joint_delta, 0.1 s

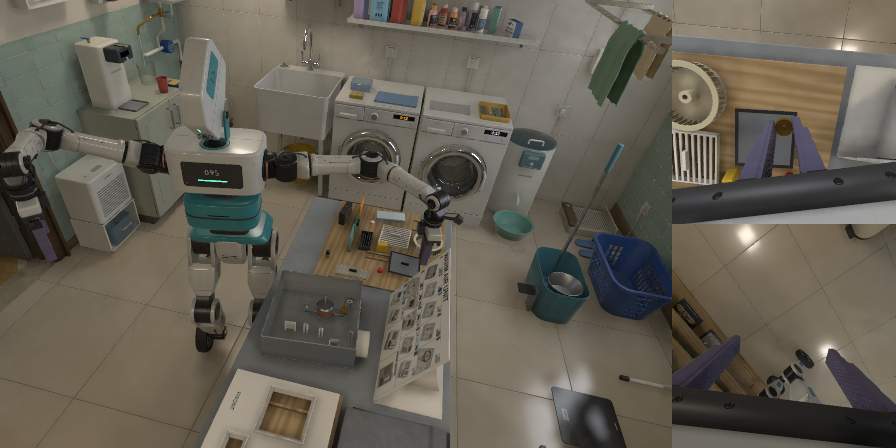R joints 141 59 -127 86 -67 101 -104, 450 -409 269, 0 -1 -100, -82 -58 0, 128. L joints 76 99 -77 60 -88 90 51, 239 759 92, 0 1 -100, 100 1 0, 25. Torso joints 361. Base. Camera 1364 371 1105, -79 4 -61, 0 100 7

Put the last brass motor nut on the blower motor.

L548558485663501531623475
